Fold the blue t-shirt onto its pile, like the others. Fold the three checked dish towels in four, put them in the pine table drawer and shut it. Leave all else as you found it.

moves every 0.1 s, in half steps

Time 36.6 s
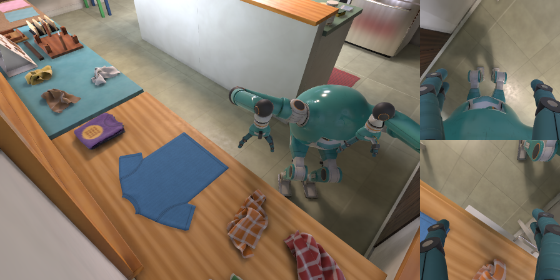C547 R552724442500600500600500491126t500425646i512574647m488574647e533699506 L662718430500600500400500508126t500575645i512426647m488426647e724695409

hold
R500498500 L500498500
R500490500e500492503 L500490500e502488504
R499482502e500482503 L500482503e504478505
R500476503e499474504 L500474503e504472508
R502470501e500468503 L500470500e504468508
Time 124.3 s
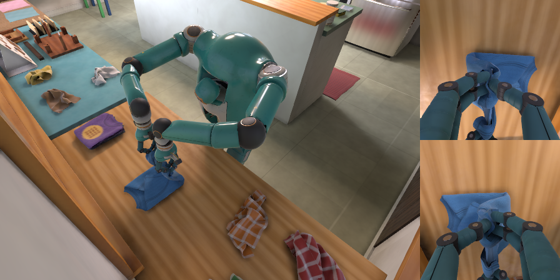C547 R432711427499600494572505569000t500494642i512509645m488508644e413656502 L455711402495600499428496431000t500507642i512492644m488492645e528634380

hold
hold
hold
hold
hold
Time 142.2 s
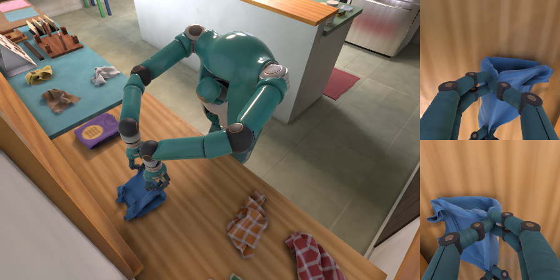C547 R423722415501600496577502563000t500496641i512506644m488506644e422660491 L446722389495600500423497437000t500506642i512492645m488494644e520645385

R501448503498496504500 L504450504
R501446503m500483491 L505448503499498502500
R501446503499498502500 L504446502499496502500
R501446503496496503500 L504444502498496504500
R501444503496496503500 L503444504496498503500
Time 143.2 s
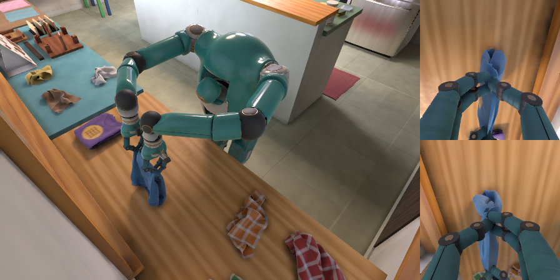C547 R424693416495599490574510567000t500496641i512505644m488506644e417646495 L448693390490599495426489433000t500506642i512492645m488494644e526628382

R503450504498498504500 L503450504496498503500
R501450503497498505500 L504450504496498503500
R501450503496498504500 L504450504496498504500
R504450504496498504500 L504450502497498505500
R504452504 L503450504498498504500
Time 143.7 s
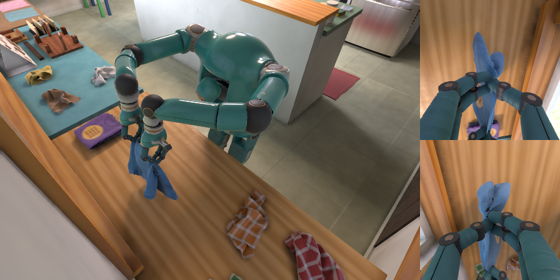C547 R424679417491599487572515568000t500496641i512505644m488506644e416639496 L448679391486599492428484433000t500506642i512492645m488494644e529621383

R503454504498498504500 L505454503496498503500
R501472503 L502472501
R500490500499500502500 L500492500
hold
L500500500
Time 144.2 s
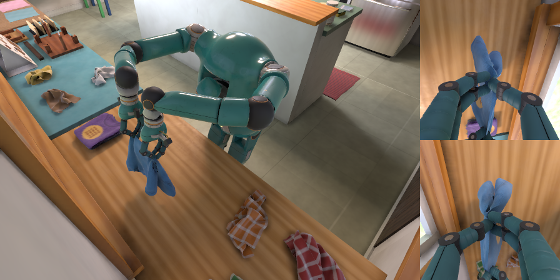C547 R425674417490598486572517568000t500496641i512505644m488506644e416635496 L449674391485598490429482432000t500506642i512492645m488494644e530618383

hold
hold
hold
hold
hold
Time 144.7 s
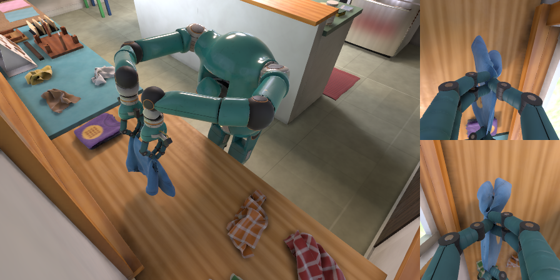C547 R425674417490598486572517568000t500496641i512505644m488506644e416635496 L449674391485598490429482432000t500506642i512492645m488494644e530618383

hold
hold
hold
hold
hold
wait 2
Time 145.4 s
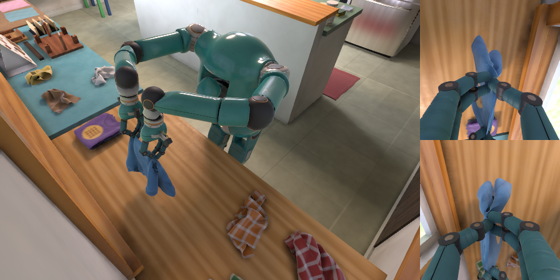C547 R425674417490598486572517568000t500496641i512505644m488506644e416635496 L449674391485598490429482432000t500506642i512492645m488494644e530618383

hold
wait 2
R483498485497500501500 L483496485499500502500
R468496471 L468494471
R463496466498500504500 L462494463498500504500
R465496467 L463496466496500503500
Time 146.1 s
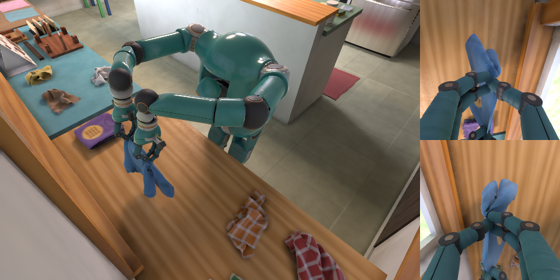C547 R419674412489598485571519568000t500496641i512505644m488506644e419634493 L443673386484598490429481432000t500506642i512492645m488494644e527619385

R469496469496500503500 L469496469496498503500
R471496472496500503500 L471496472496498503500
R474498476496500504500 L474498476496500504500
R476500477 L477498480
R478500480496502503500 L480500481498500504500
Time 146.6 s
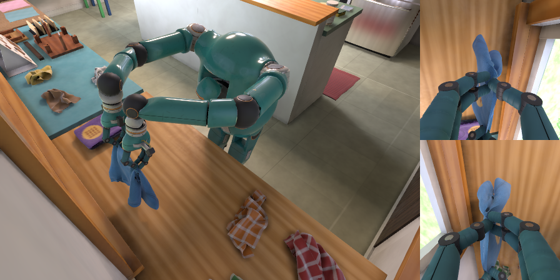C547 R411673405487597482571522567000t500496641i512505644m488506644e424632488 L436673379482597487430478433000t500506642i512492645m488494644e520621387

R484500483496502503500 L484500483498500504500
R487506487498500504500 L485506486496500503500
R487512489 L487512489
R489522490497500501500 L489522490499500502500
R491528491497500501500 L491528491
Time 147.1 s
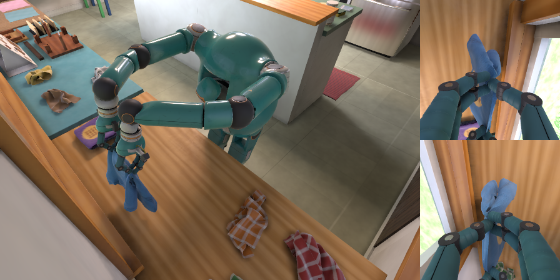C547 R408675401485597480571525566000t500496641i512505644m488506644e426633485 L432675375480597486430475433000t500506642i512492645m488494644e518623388

R495532493499500502500 L492534494499500502500
R497532496 L496532496
R501532503 L504532502
R507530508501500498500 L509530509501500498500
R515530514 L515530514
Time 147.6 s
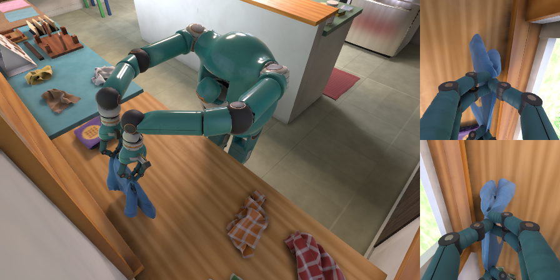C547 R407684401484597480571525566000t500496641i512505644m488506644e425638486 L432684375479597486430475433000t500506642i512492645m488494644e518627387

R522530522502500496500 L522532520504500497500
R527532527 L528532525
R529532528504500497500 L529532528504500497500
R529532528504500497500 L529532528e519500489
R527530527502500496500 L530532526502500496500
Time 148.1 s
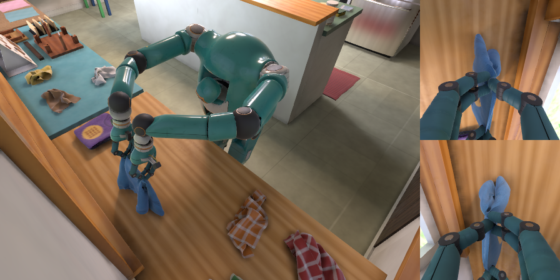C547 R414693407486597482571522567000t500496641i512505644m488506644e419644492 L438693382481597488429478433000t500506642i512492645m488494644e523629384

R525532526502500496500 L528532525
R524532523 L524532523503500499500
R524532523503500499500 L524532523503500499500
R524532523 L527532522
R524532523501500498500 L527534522501500498500
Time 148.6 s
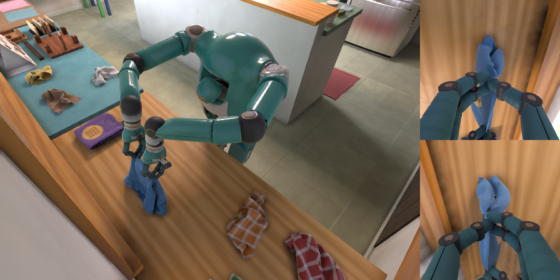C547 R421702414488598483572520567000t500496641i512505644m488506644e416649497 L446701388483598489429480432000t500506642i512492645m488494644e527631381

R526532524502500496500 L526534524
R525532526 L524532523501500498500
R525532526 L524532523
R526534524 L526534524503500499500
R524532523503500499500e498526513 L526532524503500499500
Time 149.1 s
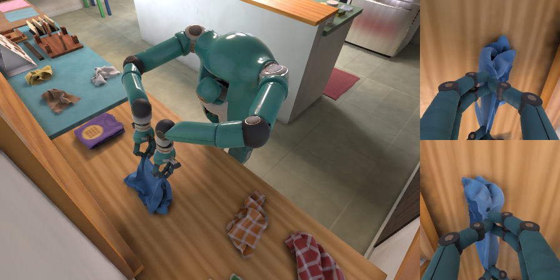C547 R428711421489598484572519567000t500496641i512505644m488506644e414655501 L452711395484598490429481432000t500506642i512492645m488494644e530634380

R524530523 L525532521
R525530521501500498500 L524530523501500498500
R522532522501500498500 L524530523
R522530522 L522530522
R524530523 L525532521
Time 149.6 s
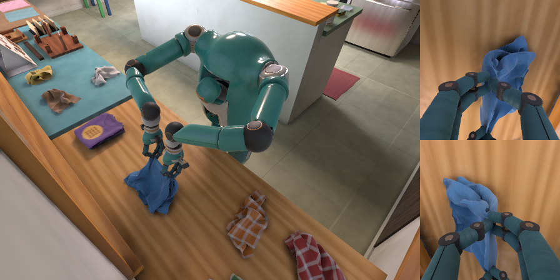C547 R434719426490598485572517567000t500496641i512505644m488506644e413661504 L458718401485598490429482432000t500506642i512492645m488494644e532638379

R524532523 L525532521
R522530522 L524532523
R522528522 L522530522
R522528522 L522528520
R520528519 L522528520
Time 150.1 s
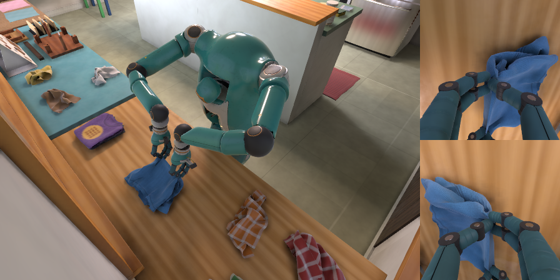C547 R441727432490598485572517567000t500496641i512505644m488506644e413666507 L465727407485598490429482432000t500505642i512492645m488494644e534642378

R518526518 L518524518
R516522517 L517522515e500508500
R515520514 L515520514e500506500
R513518513 L515518514e500508500
R514516512 L513518513
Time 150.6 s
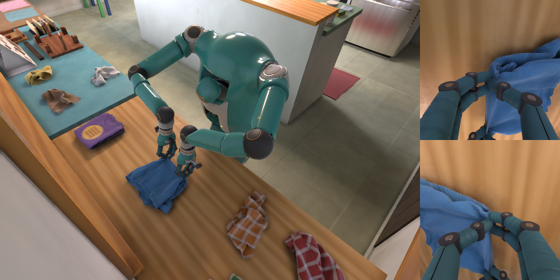C547 R446734437490598485572517567000t500496641i512505644m488506644e413670509 L470733412485598490429482432000t500505642i512492645m488494644e534645378

R513516511 L511516510
R511514510 L511514510
R507512508 L510512507
R504508504 L504508504
hold
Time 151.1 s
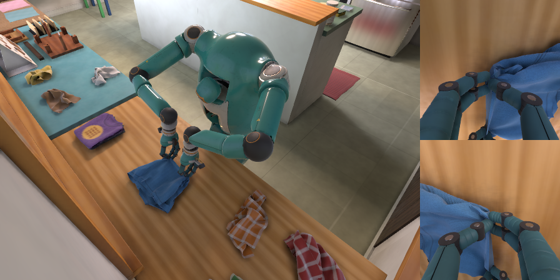C547 R448737439490598486572517567000t500496641i512505644m488506644e414672510 L472737414485598490429482432000t500505642i512492645m488494644e534648378

L500500500
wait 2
R502498501i500483491 L502500501501500498500t500481489i500517492m500516493
R503498504t500513493i500489494m500489494 L504500502t500484491i500515493m500513494
R503500504501500498500t500500501i500499499m500499499 L504500502503500499500t500490495i500510496m500508497
Rt500489504i500509502m500508502 L504500502t500501500i500500499m500498500
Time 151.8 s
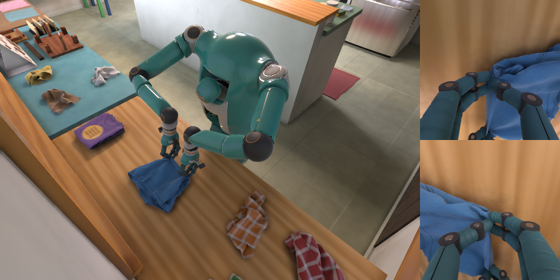C547 R449737440490599486572517567000t500496642i512506645m488507644e414672510 L473737414485599491429483432000t500506642i512492645m488494644e534648378

R502500501501500498500t500485504i500511502m500510502 L502500501501500498500t500511503i500492502m500490502
Rt500487503i500510502m500509502 L502500501501500498500
R501500503503500499500t500491501i500508501m500508501 L500500500501500498500t500514503i500489502m500489502
Rt500496500i500504500 L500500500501500498500t500506501i500495501m500495501
R500498500501500498500t500496500i500505500m500505500 L500500500503500499500t500506500i500493500m500493500
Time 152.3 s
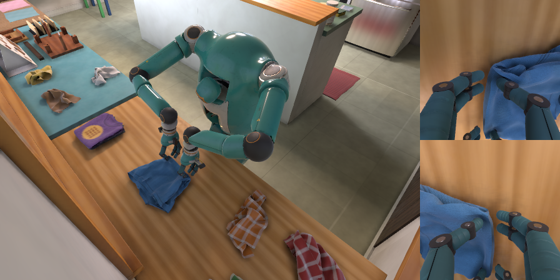C547 R449737440492599487572515568022t500480646i512519647m488519647e414672510 L473737414487599492428485432020t500520646i512482647m488482647e534648378

Rt500497500 L500498500503500499500t500503500i500496500m500496500
R498494499501500498500t500496500i500504500m500504500 L500494500502500496500t500504500i500495500m500495500
R498486499504500497500t500496500i500504500m500504500 L498486499t500504500
R499474497 L496476498503500499500i500497500m500497500
R497466496503498499500t500497500i500503500m500503500 L497468496503500499500t500503500i500497500m500497500
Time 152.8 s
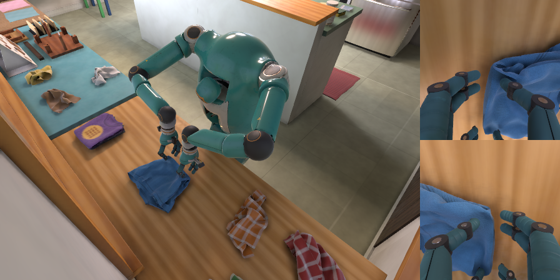C547 R449734440493599489572513568032t500475646i512524647m488524647e413671509 L473734414488599494428488431031t500525646i512477647m488477647e535646378

R497462496 L497462496502500496500
R495462497502500496500 L497460496502500496500m500498500
R496476498 L496474498t500501500
hold
hold
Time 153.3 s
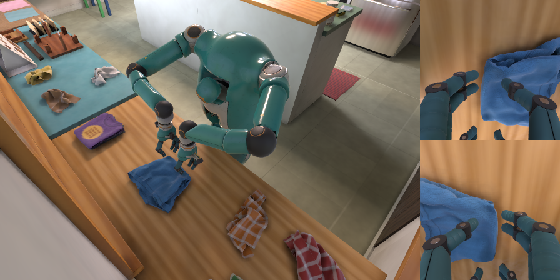C547 R448727439495599490572510568036t500473646i512526647m488526647e412667509 L472727414490599496428490431036t500527646i512474647m488474647e535642378

hold
R480486490 L489486481
R461472483 L478472463e504476500
R452466480 L473466455
R452468480502500501500 L475468456
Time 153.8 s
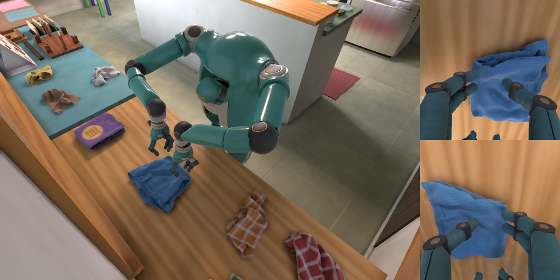C547 R440721436495599490572510568036t500473646i512526647m488526647e411663509 L468721406490599496428490431036t500527646i512474647m488474647e536638378

R453470479 L475470456501502498500
R453468477 L475468456
R453468479501500498500 L475468456500500500500
R453468481 L475468456
R454470480 L474468458
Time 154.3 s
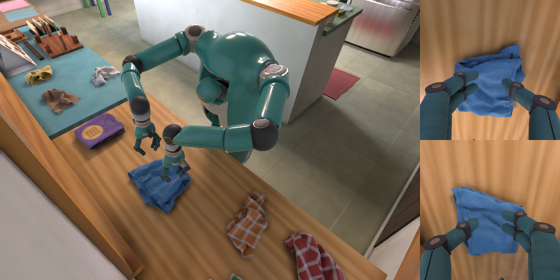C547 R427712430496600491572509568036t500473646i512526647m488526647e411657507 L461712394491600496428491432036t500527646i512474647m488474647e536635378

R456470480 L475470461
R472482488 L486482475
L495494491500500500500
hold
L500498500
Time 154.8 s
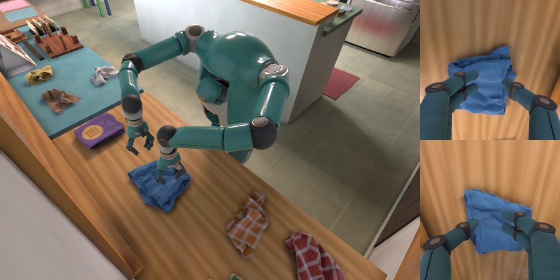C547 R422709428496600491572509568036t500473646i512526647m488526647e411654506 L459709390491600497427491432036t500527646i512474647m488474647e535634378

hold
hold
R485526486503500499500 L485526495501500498500
R469550473505500498500 L469552487503500495500
R463560471506500496500 L463562484504500493500
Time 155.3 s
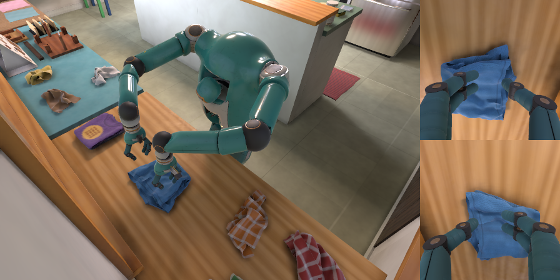C547 R418716425497600494572506569036t500473646i512526647m488526647e413657503 L455716388494600498427494432036t500527646i512474647m488474647e530637380

R465554471504502496500 L466554488503500495500
R474550476504502497500 L471548490502500496500
R478546480505500498500 L478546491502500496500
R483542485504500497500 L481542493502500496500
R487538489504500497500 L487540496502500496500
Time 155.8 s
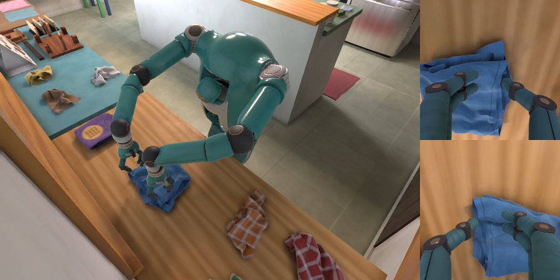C547 R412729419501600499573500568036t500473646i512526647m488526647e420661494 L448729386498600501427499432036t500527646i512474647m488474647e520647384

R492536494 L492534498
R497532496 L496532500
R500530500 L498530499500500500500
R500528500 L498528499
R498524499 L497526501
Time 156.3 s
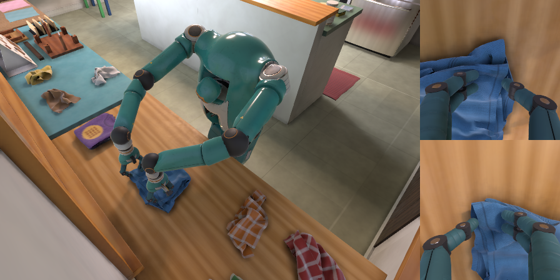C547 R411737419501600499573500568036t500473646i512526647m488526647e424665491 L447737385499600501427500431036t500527646i512474647m488474647e517653387

R498522499 L499522502
R500516500 L500516500
R501510498 L501510498
R500506500 L500506500
Li500500499
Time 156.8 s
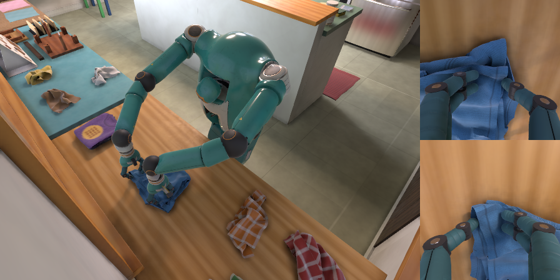C547 R411740419501600499573500569036t500473646i512526647m488526647e425667491 L447740386499600501427500432036t500527646i512474647m488474647e517655387

hold
Ri500499500 Lt500499500i500501500m500501500
Rt500508498i500494499m500494499 Lt500492498i500506499m500506499
Rt500515495i500489497m500489497 L500502500t500485495i500512497m500512497
Rt500519493i500485495m500485495 Lt500481493i500516495m500515495
R500500500t500514496i500488497m500488497 Lt500487496i500512497m500511497
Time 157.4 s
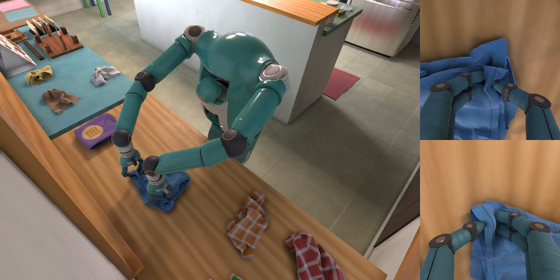C547 R411740419501600499573500568008t500489640i512514643m488514643e425667491 L447741386499600501427500432007t500511640i512487643m488486643e517655388

R502500501t500505499i500495499m500494499 L502500501t500496500i500505500m500505500
R504502502t500499502i500499501m500499501 Lt500502502i500500501m500500501
R503502504t500495503i500503502m500502502 L504500502t500504503i500498502m500498502
R503500504t500492504i500505503m500505503 L503502504t500507503i500496502m500496502
R503500504t500491504i500506503m500506503 L504502504t500508504i500494503m500494503
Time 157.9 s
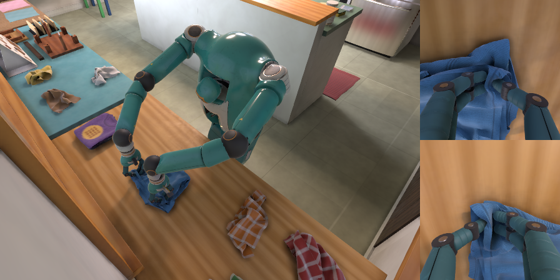C547 R412740419501600499573500568011t500486643i512514645m488514645e424667492 L447741386499600501427500432011t500514643i512487645m488486645e517655387

R505502503t500495503i500504502m500504502 L504502504t500505503i500496502m500497502
R504502504t500503500i500498500m500498500 L504500504t500497500i500501500m500502500
R504500504t500511496i500492497m500492497 L504500504t500489496i500507498m500508497
R504500504t500520491i500484494m500484494 L504502504t500481491i500514495m500514494
R504500504t500524487i500481491m500481491 L504502504t500477488i500518492m500518492
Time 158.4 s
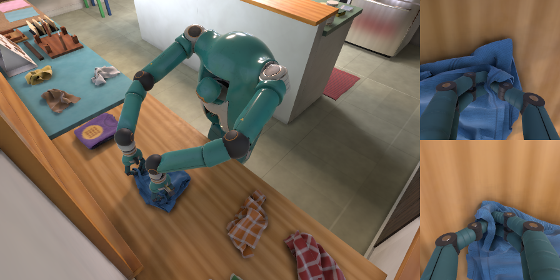C547 R413740421501600499573500568000t500494641i512507643m488508643e423668493 L449741388499600501427500432000t500507641i512491644m488492643e518655386

R503500504i500484493m500484493 L504500504t500481490i500517493m500516494
R503500504t500517490m500485493 Lt500482490i500516493m500515494
Rt500518490i500485493m500484493 L502500501t500481489i500517492m500516493
R502502501i500484493 L504502502t500480488i500518492m500517492
R502500501t500518489m500484492
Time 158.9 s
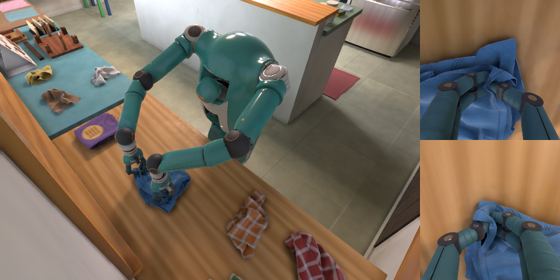C547 R413741421501600499573500568000t500496641i512507644m488507644e423668494 L449741388499600501427500432000t500506642i512492644m488493644e519654386

R502500501
Rt500517490i500485493m500485493 L500500500t500481489i500517492m500516492
Rt500518490m500484493 Lt500480488
Rt500519489i500484492m500483492 Lt500479488i500518491m500517492
Rt500520488i500483491
Rm500482491
Lt500479487m500518491
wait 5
R503486504 L503486504
R505474507 L506472505e506474492
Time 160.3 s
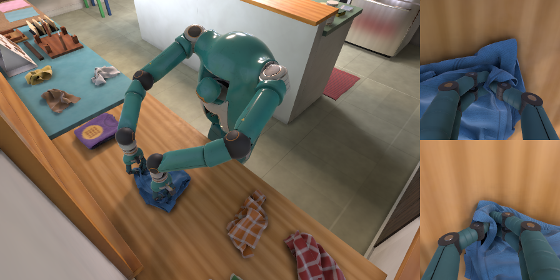C547 R414740422501600499573500568000t500496642i512506644m488506644e422668495 L450740389499600501427500432000t500506642i512492645m488493644e519654386

R507466508 L504466504
R508468506 L504468504
R506468505 L504466504
R508468506 L504466504
R507468508 L506468505
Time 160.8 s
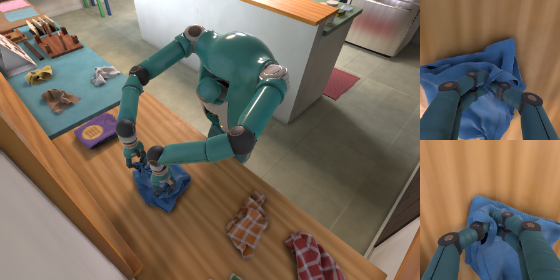C547 R416731423501600499573500568000t500496642i512506644m488506644e418664498 L451731390499600501427500432000t500506642i512492645m488493644e522647384

R505470507 L506470505
R503482504 L503480504
hold
hold
hold
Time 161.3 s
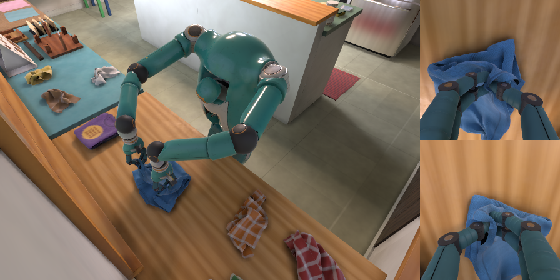C547 R417727424501600499573500568000t500496642i512506644m488506644e417662499 L452727391499600501427500432000t500506642i512492645m488493644e523645383

hold
hold
R512488512 L510490512
R522478524 L521480521
R525474530 L525474526
R526474529 L527474527
